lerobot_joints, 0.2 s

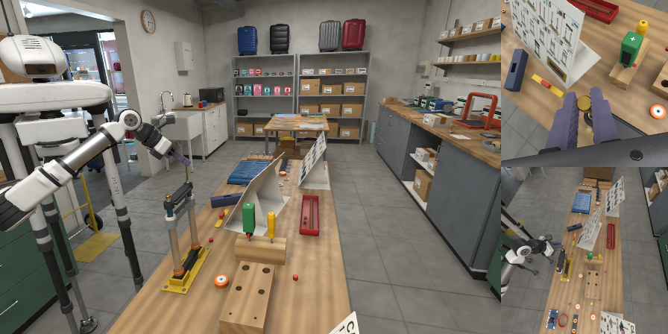R joints 21 89 -58 120 -83 74 12, 552 370 395, 1 70 -71, 100 -1 0, 14. Torso joints 683. Base. Camera 1398 120 685, -80 48 -35, 53 85 -3
{"j1.pos": 20.8, "j2.pos": 89.2, "j3.pos": -57.9, "j4.pos": 119.9, "j5.pos": -83.3, "j6.pos": 74.4, "j7.pos": 12.3, "grip.pos": 13, "t1.pos": 683.0, "forward.pos": 0.0, "left.pos": 0.0, "turn_left.pos": 0.0}

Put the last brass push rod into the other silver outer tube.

{"j1.pos": 22.5, "j2.pos": 85.7, "j3.pos": -62.1, "j4.pos": 123.1, "j5.pos": -87.0, "j6.pos": 72.0, "j7.pos": 12.2, "grip.pos": 0, "t1.pos": 683.0, "forward.pos": 0.0, "left.pos": 0.0, "turn_left.pos": 0.0}
